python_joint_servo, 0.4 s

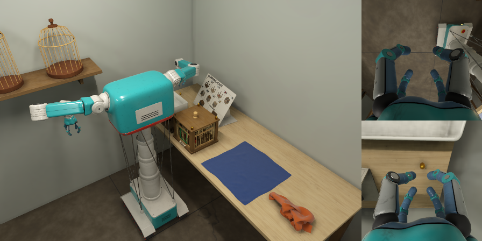R joints 36 73 -39 65 82 -80 41, 445 -610 122, 1 0 -100, 70 -71 0, 34, tips 0 -24 123, 23 0 123, 0 24 123, -24 0 123. L joints 1 102 -24 136 -99 66 0, 252 428 162, 0 2 -100, 69 -72 -1, 60, tips 0 37 123, 36 0 123, 0 -36 123, -37 0 123. Torso joints 530. Base. Camera -1459 626 1353, 68 -44 -59, -56 -83 -2
right.servo_j([0.620, 1.271, -0.684, 1.135, 1.426, -1.401, 0.713])
right.gripper.move(0.034)
right.move_thumb(0.000, -0.024, 0.123)
right.move_index(0.023, 0.000, 0.123)
right.move_middle(0.000, 0.024, 0.123)
right.move_ring(-0.024, 0.000, 0.123)
left.servo_j([0.021, 1.782, -0.425, 2.375, -1.735, 1.145, -0.003])
left.gripper.move(0.060)
left.move_thumb(0.000, 0.037, 0.123)
left.move_index(0.036, 0.000, 0.123)
left.move_middle(0.000, -0.036, 0.123)
left.move_ring(-0.037, 0.000, 0.123)
torso.move(0.530)
base.move(0.000, 0.000, 0.000)

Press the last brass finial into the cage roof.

right.servo_j([0.597, 1.157, -0.706, 0.974, 1.378, -1.300, 0.628])
left.move_index(0.037, 0.000, 0.123)
left.move_middle(0.000, -0.037, 0.123)
